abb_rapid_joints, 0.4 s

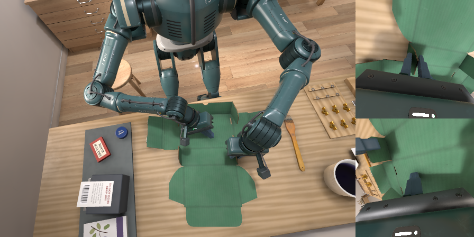R joints 65 32 -74 105 66 -61 80, 482 2 16, 28 53 -80, -10 -81 -57, 0. L joints 84 15 -79 62 -96 89 -143, 581 65 51, 3 -13 -99, -16 -98 12, 16. Torso joints 286. Base. Camera 680 -102 680, -40 -2 -91, 16 98 -9
T_ROB_R: MoveAbsJ [65.1,32.3,-74.0,104.9,66.5,-60.7,80.0], vmax, fine, tool0;
T_ROB_R: g_MoveTo 0.0;
T_ROB_L: MoveAbsJ [83.5,15.1,-78.7,61.8,-96.3,89.0,-143.3], vmax, fine, tool0;
T_ROB_L: g_MoveTo 16.1;
Set_torso [285.6];
Set_base [0.0,0.0,0.0];

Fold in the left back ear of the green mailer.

T_ROB_R: MoveAbsJ [64.1,31.6,-75.4,103.6,66.0,-61.0,80.0], vmax, fine, tool0;
T_ROB_R: g_MoveTo 0.4;
T_ROB_L: MoveAbsJ [85.5,11.2,-82.0,55.8,-98.7,92.2,-145.2], vmax, fine, tool0;
Set_torso [284.5];
Set_base [-0.1,-0.1,0.0];
